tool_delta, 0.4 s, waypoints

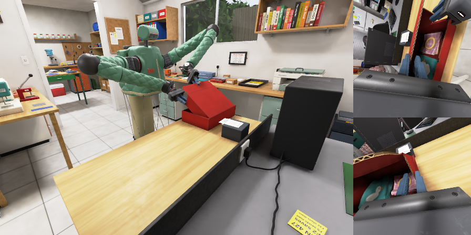R 53 327 1026, 65 35 -68, -75 12 -65, 18. L 145 244 1167, 27 49 -83, -38 85 37, 14. Base. Camera 468, -1 39 92, 100 2 0

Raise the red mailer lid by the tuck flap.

R507521467503497495500 L499500500500500500494 B500500500
